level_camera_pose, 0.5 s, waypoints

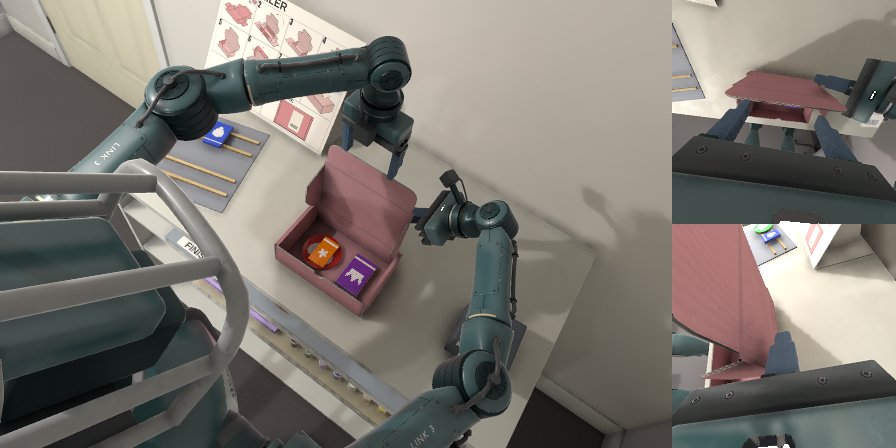R 214 810 530, -62 64 45, 59 1 81, 0. L 123 663 553, 3 100 0, 77 -3 -63, 90. Base. Camera 968, 8 85 52, 100 -9 0
R554703383438564545559501581000 L531666388503600500577497437090 B500500500

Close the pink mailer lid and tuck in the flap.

R554703383437564545559501581000 L533667387501600501580499440090
